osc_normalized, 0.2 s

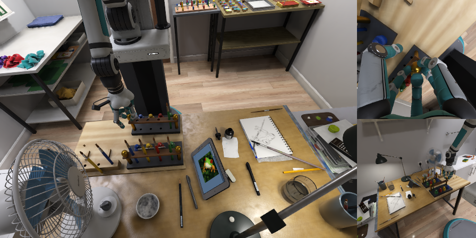R 457 9 133, 0 0 -100, -95 31 0, 50, tips 0 -59 147, 16 -5 147, 11 15 151, 13 -17 93, -18 -8 151. Base. Camera 964 244 668, -65 -2 -76, 6 100 -7

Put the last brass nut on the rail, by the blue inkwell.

[0.013, 0.000, -0.027, 0.000, 0.000, 0.000, 0.56, 0.000, 0.000, 0.000, 0.000, 0.000, 0.000, 0.000, 0.000, 0.000, 0.000, 0.000, 0.000, 0.000, 0.000, 0.000, 0.000, 0.000, 0.000]
